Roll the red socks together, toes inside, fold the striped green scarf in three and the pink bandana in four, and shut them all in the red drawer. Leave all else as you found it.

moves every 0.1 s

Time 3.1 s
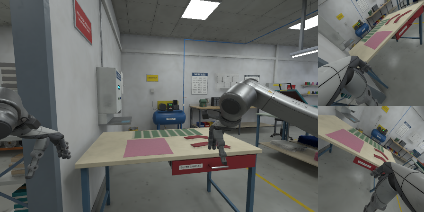C506 R556558371500600500511500599104t509490633i525612635m507613635r489613631e619540300 L410561356500600500489500401104t509510633i525388635m506387635r489387631e355559277 E507505

R501499499 L501499499
E499510
E495534
E490568
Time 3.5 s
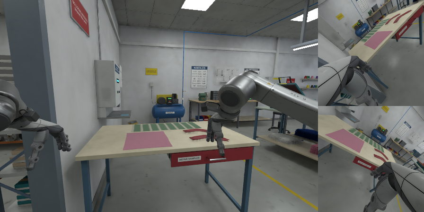C510 R554556372500600500510500599104t509490633i525612635m507613635r489613631e618538301 L409559354500600499490500401104t509510633i525388635m506387635r489387631e355557275 E506509

E485599
E482619
E482623
E484610
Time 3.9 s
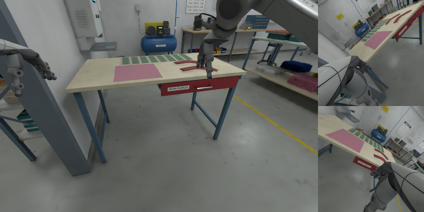C539 R544544375500600500503500600104t509490633i525612635m507613635r489613631e613526309 L400547348500600500497500400104t509510633i525388635m506387635r489387631e352544265 E502538

E488581
hold
hold
hold
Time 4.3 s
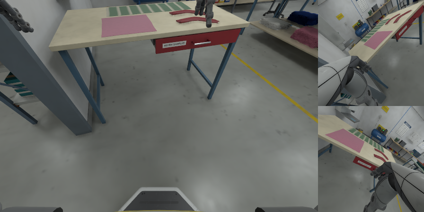C551 R539539379500600500500500600104t509490633i525612635m507613635r489613631e610521314 L396542347500600500500500400104t509510633i525388635m506387635r489387631e350540262 E500550

hold
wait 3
L501498498
R501497499 L501496498
R501493499e499495501 L501493499e500495502
